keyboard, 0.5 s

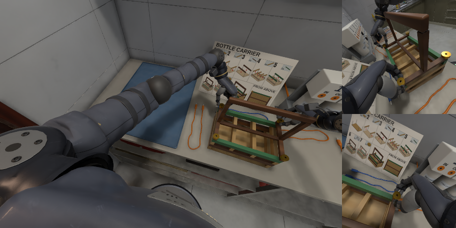R 503 506 316, -25 96 12, 40 -1 91, 18, tips 14 30 124, 24 63 126, 6 62 125, -10 42 56, -22 42 51. L 252 506 410, -12 96 -25, -90 0 44, 18, tips 15 -30 124, 24 -64 125, 6 -63 125, -10 -43 56, -22 -42 51. Base. Head 25 55. Camera 644, 0 82 57, 100 0 0

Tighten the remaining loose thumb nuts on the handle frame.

R> f1 w1 q4 z3 thumb -3 -11 2 index 1 8 1 middle 0 5 1 ring 0 -1 0 L> s2 q4 z3 thumb 0 12 2 index 1 -8 2 middle 0 -7 2
